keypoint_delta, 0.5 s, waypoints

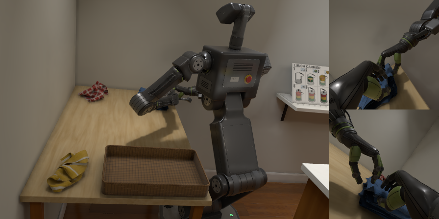R 116 645 1792, -70 71 -8, -70 -71 -8, 25, tips 15 26 124, 21 65 125, 4 66 125, -12 63 122, -28 67 109. L 118 642 1726, -3 79 61, 9 61 -79, 23, tips 15 -28 124, 21 -66 125, 4 -66 125, -13 -66 122, -28 -68 109. Base. Camera 722, 5 38 93, 99 -13 0

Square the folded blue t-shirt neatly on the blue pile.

R505505500488489499511512502t500508500i500491500m500491500r500489499l501490500 L500500500500497504500503496t500501500i500500500m500500500r500500500l501500499 B500500500
